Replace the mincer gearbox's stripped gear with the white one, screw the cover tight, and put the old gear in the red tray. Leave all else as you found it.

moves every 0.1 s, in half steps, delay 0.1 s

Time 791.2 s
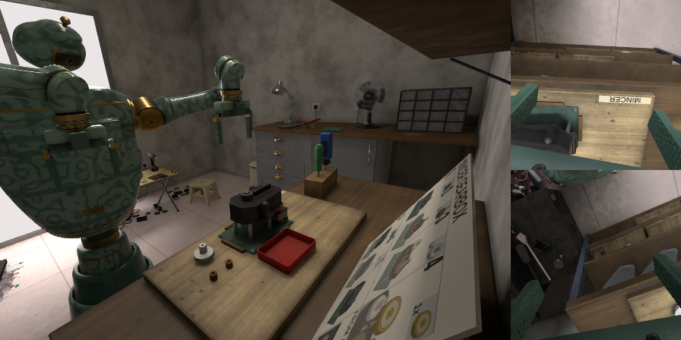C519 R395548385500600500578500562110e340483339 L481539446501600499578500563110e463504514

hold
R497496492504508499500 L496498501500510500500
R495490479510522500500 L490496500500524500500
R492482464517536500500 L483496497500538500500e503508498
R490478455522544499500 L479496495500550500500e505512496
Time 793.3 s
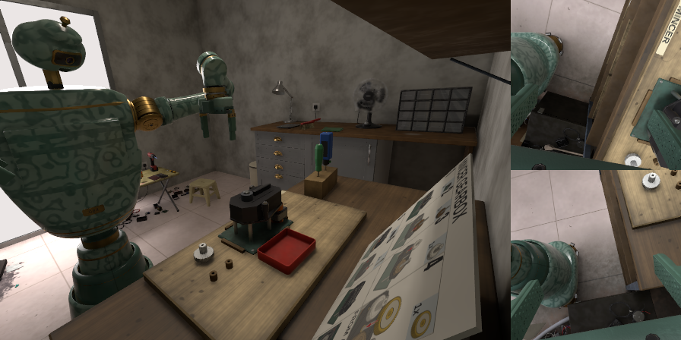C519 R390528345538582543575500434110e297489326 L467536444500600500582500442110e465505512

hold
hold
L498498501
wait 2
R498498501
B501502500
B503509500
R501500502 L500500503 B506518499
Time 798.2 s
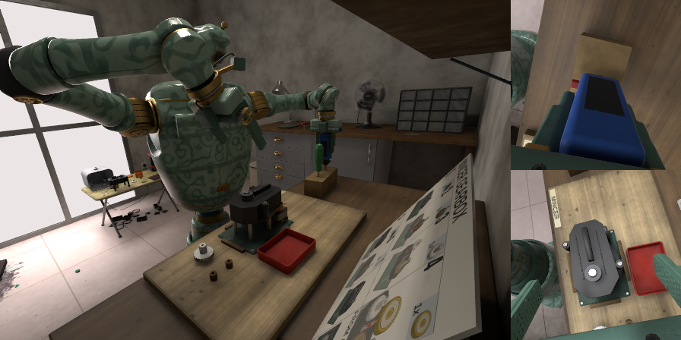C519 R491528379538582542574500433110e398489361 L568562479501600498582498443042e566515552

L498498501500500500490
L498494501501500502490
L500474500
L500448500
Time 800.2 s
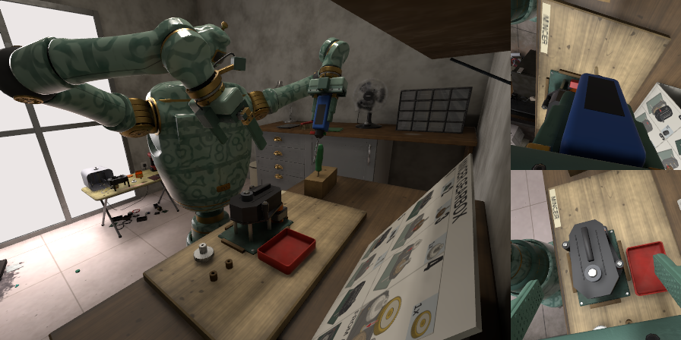C519 R491528379538582542574500433110e398489361 L549525436476592471579501439042e574493522

L422484426482502513500
L421486424482502513500
L421492424482502513500
L422496426484502512500e495494435
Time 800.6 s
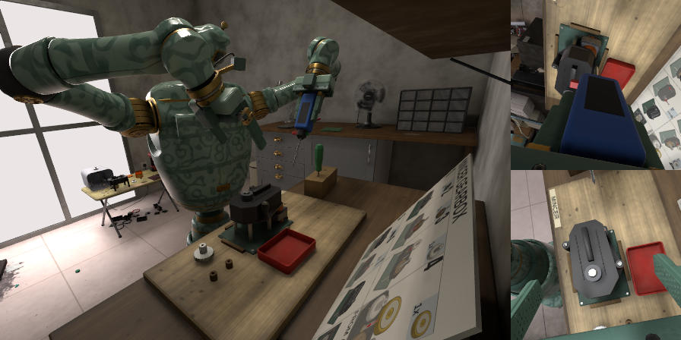C519 R491528379538582542574500433110e398489361 L532523420467585460578501437042e574490509

L422500426484502512500e490492431
L423504427485502511500
L426508428485502511500
L429508433487502509500
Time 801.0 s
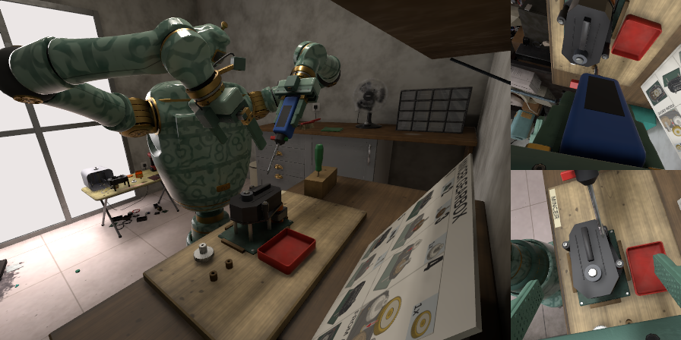C519 R491528379538582542574500433110e398489361 L515523403459578452577501436042e572489493

L441504446489502508500
L456502463492502506500
L477500482494500502500
L492498496
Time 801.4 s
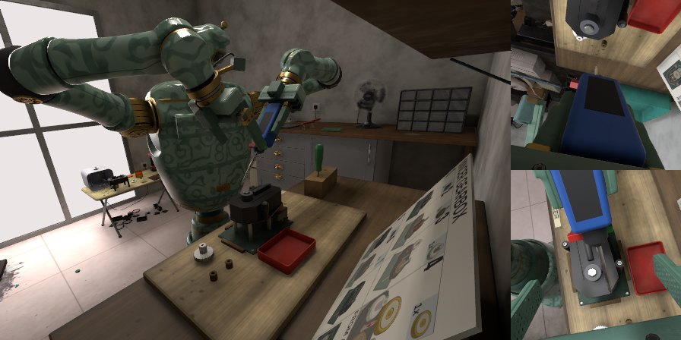C519 R491528378538582542574500433110e398489361 L502525391454572448576501435042e568490480

L498498501498500501500
hold
R502502503
R518514512
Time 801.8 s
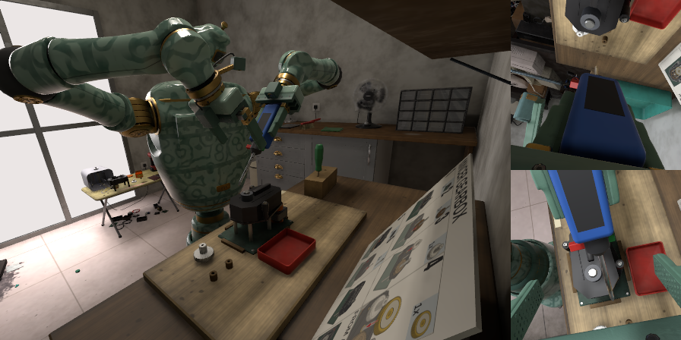C519 R491528379538582542574500433110e398489361 L502525390454571447576500435042e568491479

R538526522
R553534526
R558536522
R551524505
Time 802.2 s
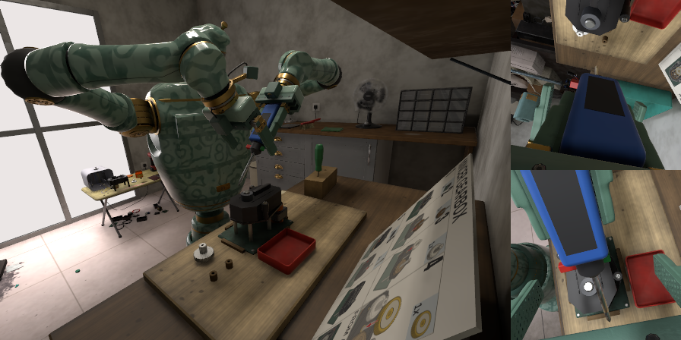C519 R499533382538582543574500433110e405490361 L502525390454571447576500435042e568491479

R539508489
R519500489
hold
hold
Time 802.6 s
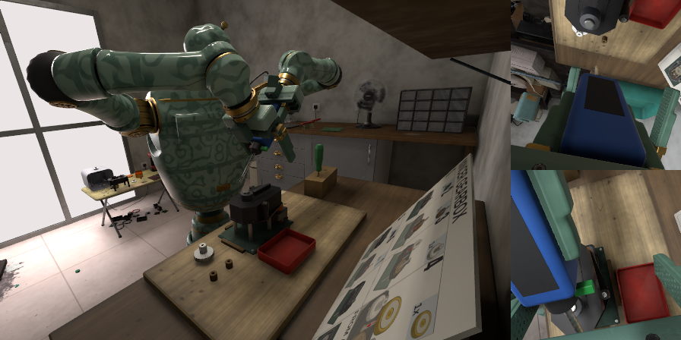C519 R507536382538582543574501433110e413492361 L502525390454571446576500435042e568491479

hold
hold
hold
R501498502
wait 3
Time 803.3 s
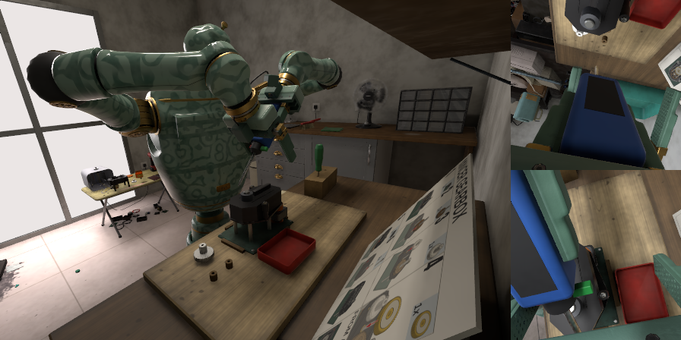C519 R507536382538582542574500433110e413492361 L502525390454571446576500435042e568491479

R480494510
R458486513 L498496504502500499500
R441470493 L494494512510500493500
R432462467498500501500 L490492517517500486500e476456488
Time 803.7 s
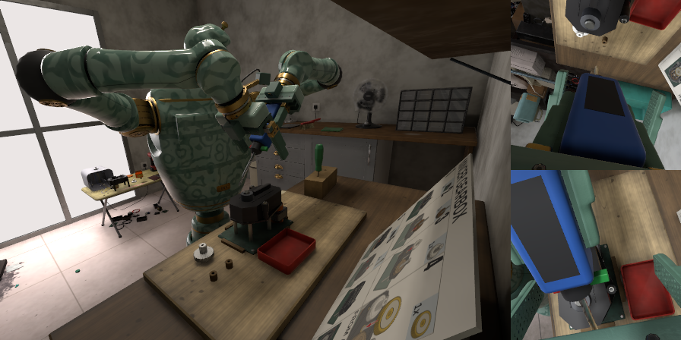C519 R502534383539582542574500433110e409491361 L502525391455572448576500435042e568490479

R429482450495498506500 L488490524524500478500e466442483
R430512444490498510500 L485488528530500473500e452434475
R431534441487498512500 L485486531532500472500
R434544442484496516500 L485484533533500471500
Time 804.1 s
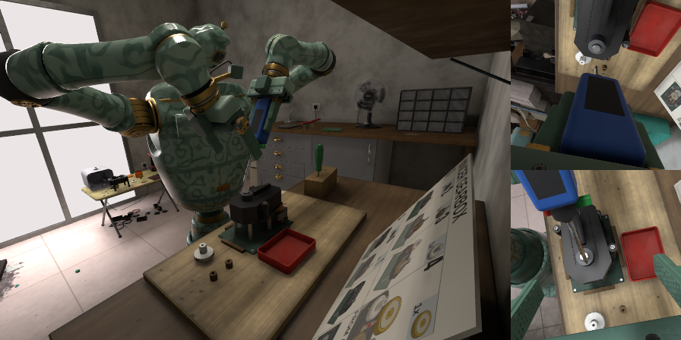C519 R487533372535586538574499433110e397490361 L499523396468587463576500435042e561479475

R438546444484496516500 L485484533533502471500
R441544449485498513500 L486484532533502471500
R451536459488498511500 L486486532533500474500
R465526471491498509500 L487492529530500476500
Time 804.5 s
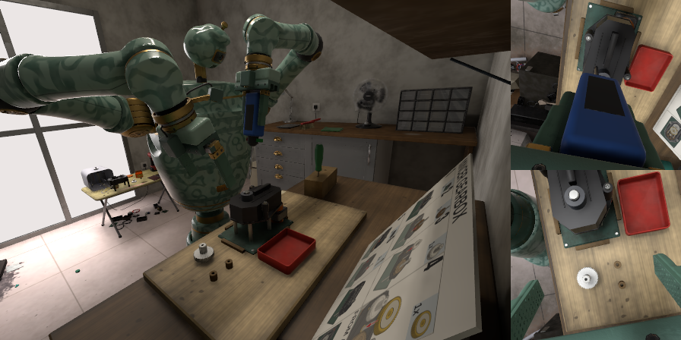C519 R473543360525592529576500434110e390493361 L496521403488598487575500434042e547467469

R482512486494500505500 L491510521520500483500
R495504496 L497526512510500490500
L499520506
L500506503502500499500
